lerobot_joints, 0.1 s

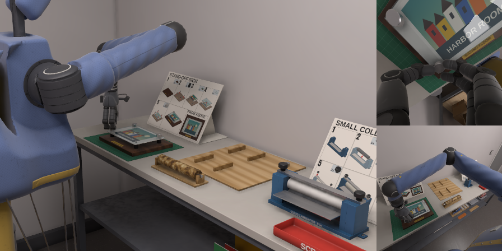R joints 103 -8 -103 94 -74 11 -31, 604 300 63, 0 0 -100, -73 -68 0, 12, tips 0 -20 159, 15 16 160, -15 14 160. Torso joints 693. Camera -678 -1639 766, 64 71 -29, 74 -67 1
{"j1.pos": 102.6, "j2.pos": -8.4, "j3.pos": -103.2, "j4.pos": 93.6, "j5.pos": -74.2, "j6.pos": 11.4, "j7.pos": -30.7, "grip.pos": 8, "thumb_x.pos": 0.0, "thumb_y.pos": -19.5, "thumb_z.pos": 158.6, "index_x.pos": 15.2, "index_y.pos": 15.5, "index_z.pos": 160.1, "middle_x.pos": -15.2, "middle_y.pos": 13.8, "middle_z.pos": 160.3, "t1.pos": 693.4}

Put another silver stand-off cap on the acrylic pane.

{"j1.pos": 100.1, "j2.pos": -8.0, "j3.pos": -100.6, "j4.pos": 93.1, "j5.pos": -77.4, "j6.pos": 9.3, "j7.pos": -6.2, "grip.pos": 0, "thumb_x.pos": 0.0, "thumb_y.pos": -14.8, "thumb_z.pos": 156.8, "index_x.pos": 15.2, "index_y.pos": 8.3, "index_z.pos": 155.9, "middle_x.pos": -15.2, "middle_y.pos": 9.6, "middle_z.pos": 158.3, "t1.pos": 693.3}
